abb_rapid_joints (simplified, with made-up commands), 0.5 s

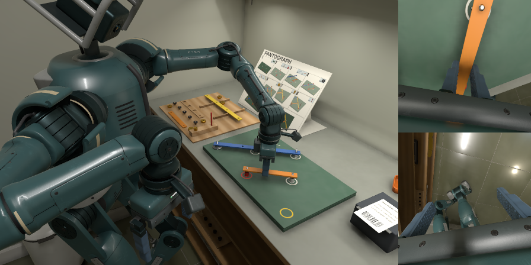R joints 127 81 -114 132 -77 96 -106, 311 -312 231, -1 0 -100, -38 -92 0, 110. L joints 91 30 -111 88 92 -69 57, 495 138 54, 0 0 -100, -2 -100 0, 21. Torso joints 394. Base. Camera 466 -663 676, -20 83 -52, 97 22 -3
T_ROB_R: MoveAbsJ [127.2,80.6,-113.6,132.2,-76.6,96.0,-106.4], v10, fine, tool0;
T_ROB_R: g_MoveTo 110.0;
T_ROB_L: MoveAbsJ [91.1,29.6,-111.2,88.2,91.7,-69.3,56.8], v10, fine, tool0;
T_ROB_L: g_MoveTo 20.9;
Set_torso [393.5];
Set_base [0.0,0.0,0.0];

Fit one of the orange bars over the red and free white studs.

T_ROB_L: MoveAbsJ [90.0,29.3,-111.5,87.5,90.9,-68.5,57.3], v30, fine, tool0;
T_ROB_L: g_MoveTo 0.0;
Set_base [-0.1,-0.1,0.0];
